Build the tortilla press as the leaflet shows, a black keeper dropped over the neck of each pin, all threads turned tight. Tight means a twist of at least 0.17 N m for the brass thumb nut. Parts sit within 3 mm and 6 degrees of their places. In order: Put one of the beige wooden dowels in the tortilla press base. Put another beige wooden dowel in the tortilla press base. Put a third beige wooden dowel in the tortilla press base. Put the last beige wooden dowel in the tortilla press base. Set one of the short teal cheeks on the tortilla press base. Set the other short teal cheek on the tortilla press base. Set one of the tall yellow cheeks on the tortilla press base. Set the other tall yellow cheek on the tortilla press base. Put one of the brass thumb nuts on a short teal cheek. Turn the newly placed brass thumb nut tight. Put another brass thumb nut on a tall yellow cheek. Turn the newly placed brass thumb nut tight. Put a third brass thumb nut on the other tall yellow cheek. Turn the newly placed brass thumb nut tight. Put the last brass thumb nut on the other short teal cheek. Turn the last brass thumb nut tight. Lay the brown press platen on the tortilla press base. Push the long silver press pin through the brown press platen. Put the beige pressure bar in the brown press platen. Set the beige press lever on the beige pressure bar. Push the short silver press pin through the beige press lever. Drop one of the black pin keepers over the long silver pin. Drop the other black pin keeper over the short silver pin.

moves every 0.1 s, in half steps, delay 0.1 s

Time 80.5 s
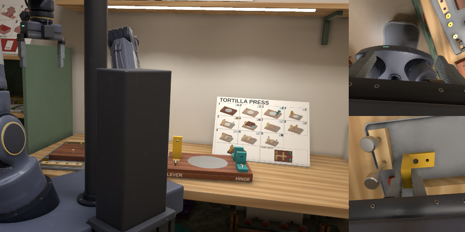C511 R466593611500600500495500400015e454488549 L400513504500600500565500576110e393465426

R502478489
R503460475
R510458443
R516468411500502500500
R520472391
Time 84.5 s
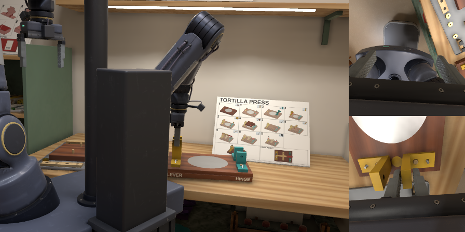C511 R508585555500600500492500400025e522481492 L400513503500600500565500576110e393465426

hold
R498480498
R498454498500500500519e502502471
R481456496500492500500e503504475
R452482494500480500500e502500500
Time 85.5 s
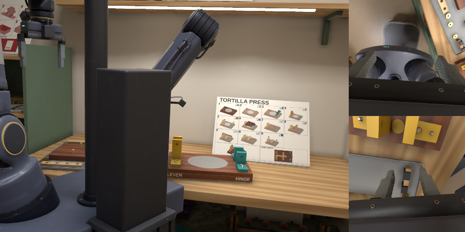C511 R488583554500600500523500403044e519479497 L400513503500600500565500576110e393465426

R415526494500464502500e442476563
R421524492500466500500e427472559
R438520495500474500500e423474543
R448516495500478502500e406470528
R450514494500478502500e360462514
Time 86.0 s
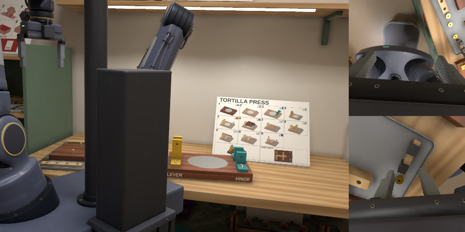C511 R468590553500600500550500413044e502473512 L400513504500600500565500576110e393466426

R440518496502474502500e339470514
R432526498502470500500
R450534496500478500500
R472538496498488502500
R491526496
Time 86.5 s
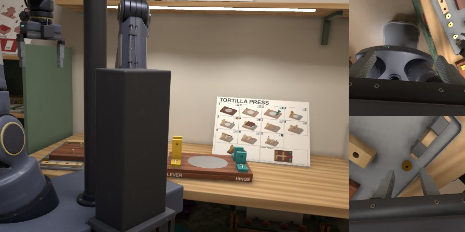C511 R454597552501600500567500426044e468468518 L400513503500600500565500576110e393465426

R499508496500500502500
hold
hold
R502518500
R504536499
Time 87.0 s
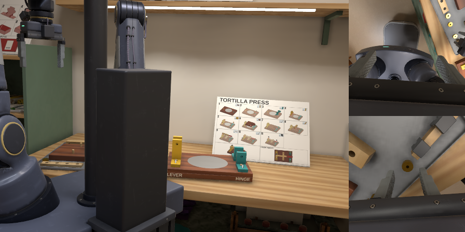C511 R453600552500600500568500427044e464469521 L400513503500600500565500576110e393465426

R503542497
R501536496500498500500
R501518496
R501504496
hold
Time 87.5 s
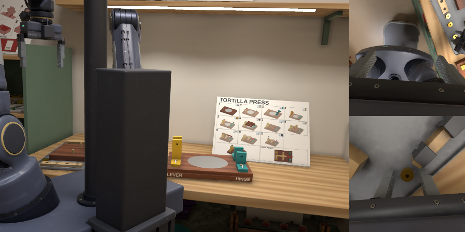C511 R454608552500600500568500427044e458474531 L400513504500600500565500576110e393465426

R500498498500500500460
R500498498500500500460
R502498498500500500460
hold
hold
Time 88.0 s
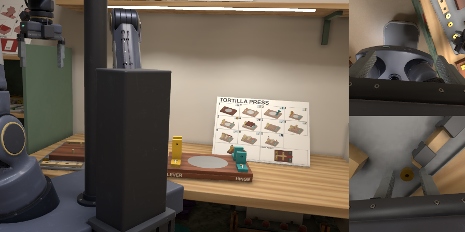C511 R454608552500600500568500427042e459474531 L400513503500600500565500576110e393465426

R500500498500500500465
hold
hold
R500496498
R502474500
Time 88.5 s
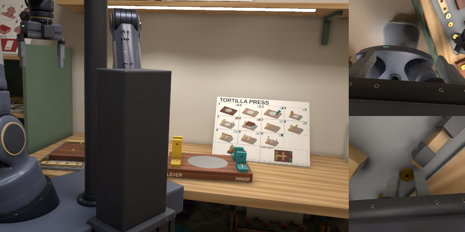C511 R454608552500600500568500427024e459474531 L400513503500600500565500576110e393465426

R508448500502496500500
R521426502502486500500
R531416502500480500500e625474426
R535420503498478500500e679500446
R538428506498478500500e692530461
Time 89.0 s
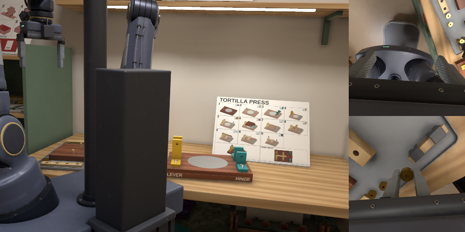C511 R458592553499600500576501435024e475468517 L400513503500600500565500576110e393465426

R545430511502478498500e670546464
R564432513502476498500
R581438515502472498500
R598456520502470498500
R607474522502470498500e570550454
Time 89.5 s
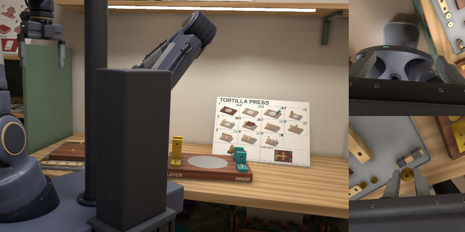C511 R475575557499600500589501454024e518480505 L400513503500600500565500576110e393465426

R609488522500470498500e557546461
R611494521500472498500e548542467
R609498522502472498500e539538471
R609498522502472498500e536538476
R609498522500472498500e531538483
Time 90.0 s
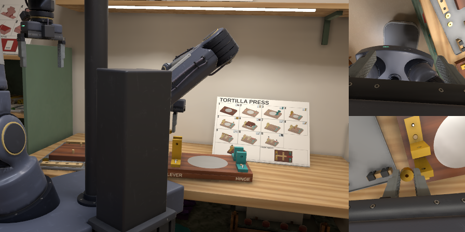C511 R503573563499600500598501479024e534492495 L400513503500600500565500576110e393465426

R609496522500474498500e528538488
R611496523502472500500
R609496524502472500500
R607498522502474498500
R607498522502474498500
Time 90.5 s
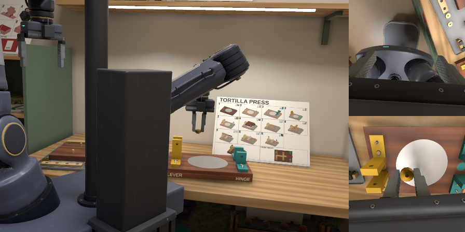C511 R532573569499600500600501504024e542503492 L401513503500600500565500576110e393466426

R609498522502472498500e524542517
R609504522502472498500
R605520521502472498500
R594538521502472498500
R581556517502472498500
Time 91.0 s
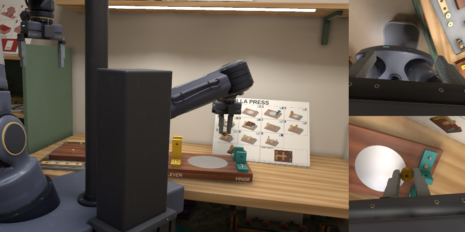C511 R560577575499600500596501529024e548514497 L401513503500600500565500576110e393465426

R568566514502474498500
R542560507502484498500
R521550504502492498500
R506526501
hold
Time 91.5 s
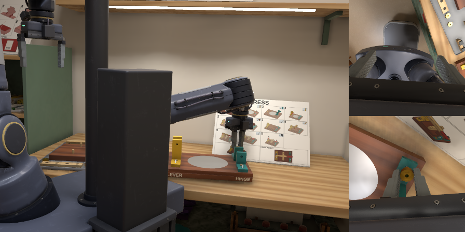C511 R573593578500600500590500544024e552526503 L401513503500600500565500576110e393465426

hold
hold
hold
hold
hold
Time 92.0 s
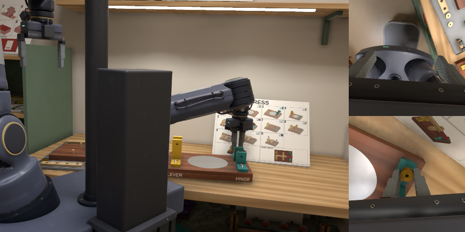C511 R573593578500600500590500544024e552527503 L401513503500600500565500576110e393465426

hold
R496500499
R495504497502500502500
R497508497
R499508496
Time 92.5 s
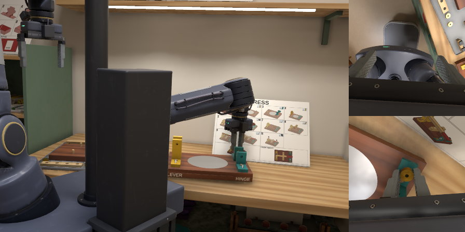C511 R572594578499600501590500543024e552527502 L400513503500600500565500576110e393465426

R498510498
R498512498
hold
R498502498
hold
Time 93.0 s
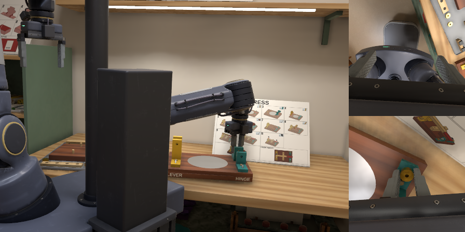C511 R573596578500600501590500543024e552528502 L401513503500600500565500576110e393465426

hold
R498500498498542500500e500506502
R498500498498584502500
R498500498498602502500
R498500498500602502500
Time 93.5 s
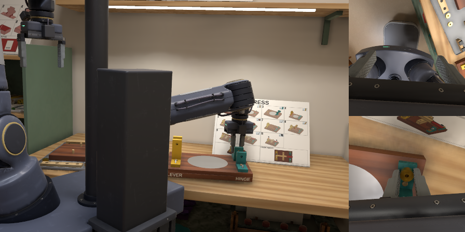C511 R573596578500600501600500506024e552528502 L401513503500600500565500576110e393465426

R498500498500602502500
R498500498498602502500
R496500499498600502500
R496500499500602502500
R496500499500602502500e497490503
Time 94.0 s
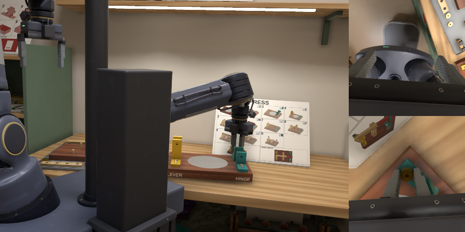C511 R573596578500600501563500423024e550523504 L401513503500600500565500576110e393465426

R496500499500602502500
R496500499500600502500
R496500499500602502500
R496500499500602502500
R496500499500602502500
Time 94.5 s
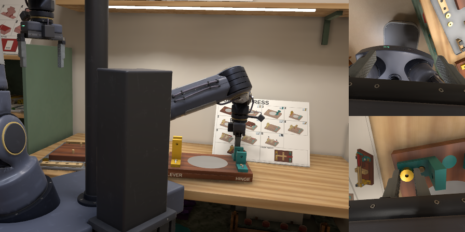C511 R573596578500600501474501403024e549519505 L401513503500600500565500576110e393465426

R496500499500600502500
R496500501500600502500
R496500501500602502500e493490508
R496500501500602502500
R496500501500600502500
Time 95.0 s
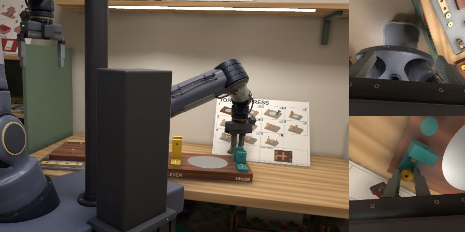C511 R573596578500600501407500463024e546514507 L400513503500600500565500576110e393465426

R496498501500596502500
R496498501500560502500
hold
hold
hold
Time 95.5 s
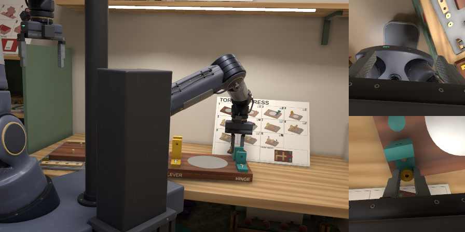C511 R573596578500600501402500518024e544510510 L401513503500600500565500576110e393465426

R498498500500500502510
R498498500500500502507
hold
hold
R500498498
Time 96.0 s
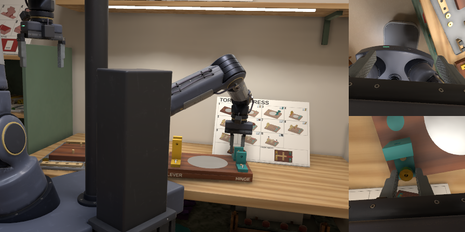C511 R572596578499600501402499518031e544510510 L400513503500600500565500576110e393465426

R499500496
R500500498502476500500
R500498498502434500500
R500498498500406498500
R498500498500396498500
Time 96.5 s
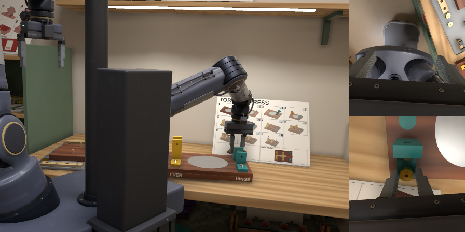C511 R572597578499600501401499487031e545512509 L400513503500600500565500576110e393465426

R498498498502394500500
R500498498502396500500
R500498498500396498500e512526489
R498500498500396498500
R500500498500396500500
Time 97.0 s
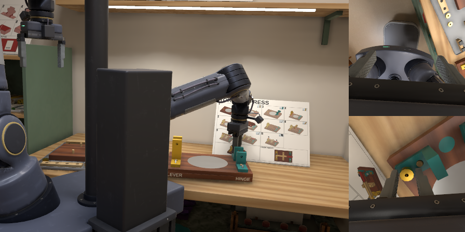C511 R572597578500600501455501411031e548517506 L400513503500600500565500576110e393465426

R500498498500396500500
R498498498502396500500
R498498498502398500500
R500498498502398498500
R500498500502394498500
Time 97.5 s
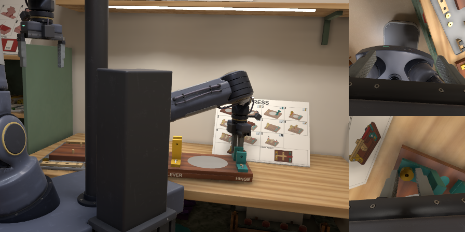C511 R572597578499600501548501412031e550522504 L401513503500600500565500576110e393465426

R500500498500396498500e507524496
R498498498500394498500
R498498498500394500500
R500498498500396500500
R498498500502394500500
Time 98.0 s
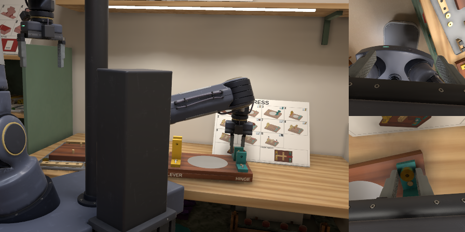C511 R572597578499600501599501490031e552527503 L401513503500600500565500576110e393465426

R498498498502396498500
R500498498502396498500
R500498498502396498500e506522499
R500500498500394498500
R498500498500396500500
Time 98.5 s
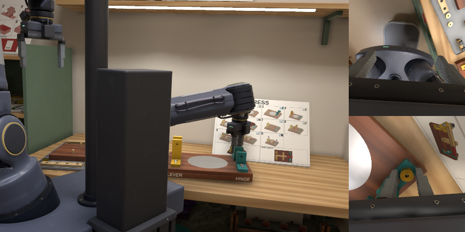C511 R572597578499600501565500576031e553530502 L401513503500600500565500576110e393465426

R498498500502396500500
R498498498502394500500
R500498498502394498500
R500498498502396498500
R498498498502396498500e504518499
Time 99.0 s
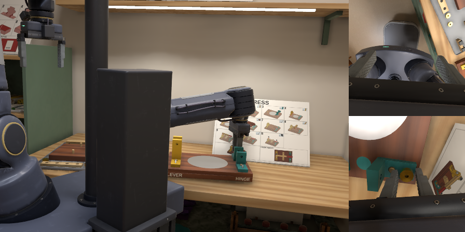C511 R572597578499600501474499597031e553533502 L401513503500600500565500576110e393465426

R498498498500394498500
R500498498500418500500
R500498498500460500500
hold
hold
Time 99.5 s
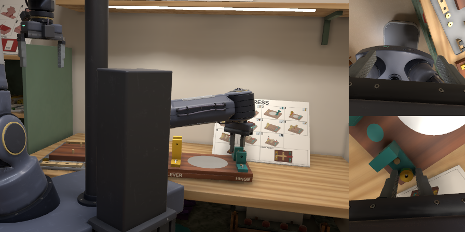C511 R572597578499600501420499560031e554536501 L401513503500600500565500576110e393465426

R500498498500500500469
hold
hold
hold
hold
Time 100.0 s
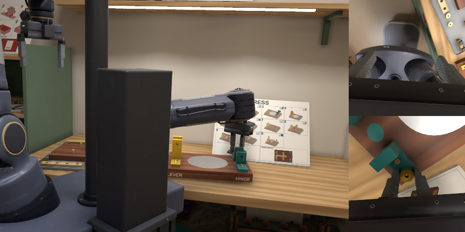C511 R573597578499600501420499560023e554536502 L401513503500600500565500576110e393465426

hold
R498498500500524500500
R498498500500564500500
R498498498500594500500
R498498498500602502500e498492502
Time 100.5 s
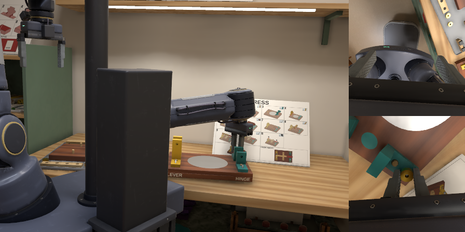C511 R573597578499600501442499582022e554535502 L401513503500600500565500576110e393465426

R498498498500604502500
R498498498500606502500e500498502
R498498498500606502500
R498498498498604502500
R498498498498604502500
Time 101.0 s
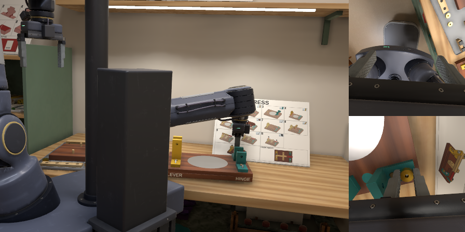C511 R572597578500600501535499594022e553533501 L401513503500600500565500576110e393465426

R498498498498602502500
R498498498498606502500
R498498498498606502500e497492505
R498498498498604502500
R498498498498604502500
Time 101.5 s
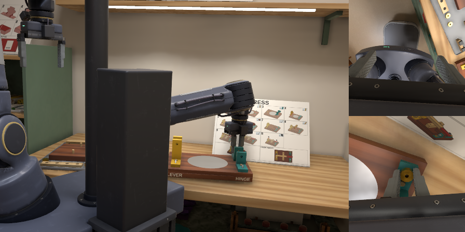C511 R573597578500600501597500525022e552529502 L401513503500600500565500576110e393465426

R498498498498604502500
R498498498500606502500
R498498498500604502500e497490505
R498498498500604502500
R498496498500604502500
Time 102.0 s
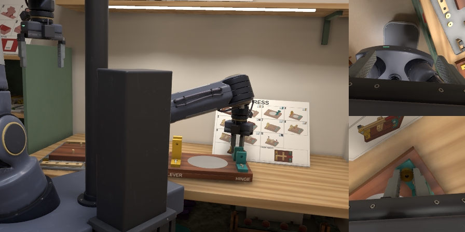C511 R573597578500600501575500434022e551524503 L401513503500600500565500576110e393465426

R496496499501604504500
R496496499501606504500e497492505
R496496499500604502500
R496496499500602502500
R496496499500602502500
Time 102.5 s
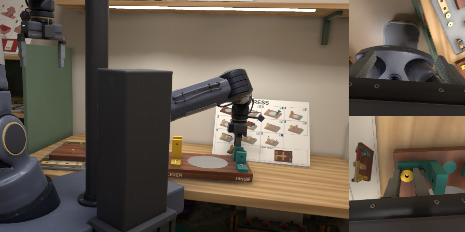C511 R573597578500600501488501401022e549520504 L401513503500600500565500576110e393465426

R496496499500604502500
R496496499500604502500
R496496499500604502500
R496496499500604502500
R496496499500604502500
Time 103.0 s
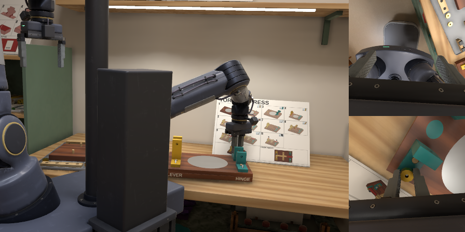C511 R573597578500600501411501454022e547515507 L401513503500600500565500576110e393465426

R498496498498604502500e492490512
R498496500500580502500
R498496500500540502500
R498496500500510502500
hold
